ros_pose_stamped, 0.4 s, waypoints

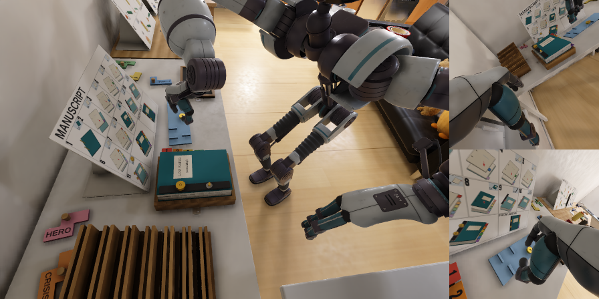R 634 -76 92, 0 -1 -100, 18 -98 1, 19, tips 24 30 134, 25 86 135, 9 54 93. L 475 479 157, 0 0 -100, -92 39 0, 119, tips 22 14 152, 30 -130 154, 6 -130 154. Base. Camera 820 481 614, -37 -52 -77, -86 50 8
right_pose: {position: {x: 0.6343, y: -0.0760, z: 0.0923}, orientation: {x: 0.996, y: 0.089, z: 0.001, w: 0.006}}
right_gripper: {position: 0.0195}
right_thumb: {thumb_x: 0.0241, thumb_y: 0.0304, thumb_z: 0.1335}
right_index: {index_x: 0.0253, index_y: 0.0861, index_z: 0.1355}
right_middle: {middle_x: 0.0088, middle_y: 0.0544, middle_z: 0.0929}
left_pose: {position: {x: 0.4747, y: 0.4790, z: 0.1569}, orientation: {x: -0.553, y: 0.833, z: -0.002, w: 0.001}}
left_gripper: {position: 0.1190}
left_thumb: {thumb_x: 0.0215, thumb_y: 0.0136, thumb_z: 0.1519}
left_index: {index_x: 0.0299, index_y: -0.1296, index_z: 0.1536}
left_middle: {middle_x: 0.0058, middle_y: -0.1301, middle_z: 0.1545}
base: {forward: 0.0000, left: 0.0000, turn_left: 0.000}

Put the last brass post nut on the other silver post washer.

right_pose: {position: {x: 0.6192, y: -0.1143, z: 0.0727}, orientation: {x: 0.950, y: 0.312, z: 0.003, w: 0.004}}
right_gripper: {position: 0.0196}
right_thumb: {thumb_x: 0.0242, thumb_y: 0.0301, thumb_z: 0.1336}
right_index: {index_x: 0.0253, index_y: 0.0854, index_z: 0.1354}
right_middle: {middle_x: 0.0089, middle_y: 0.0546, middle_z: 0.0923}
left_pose: {position: {x: 0.4747, y: 0.4789, z: 0.1571}, orientation: {x: -0.553, y: 0.833, z: 0.000, w: 0.002}}
base: {forward: 0.0000, left: 0.0001, turn_left: 0.000}
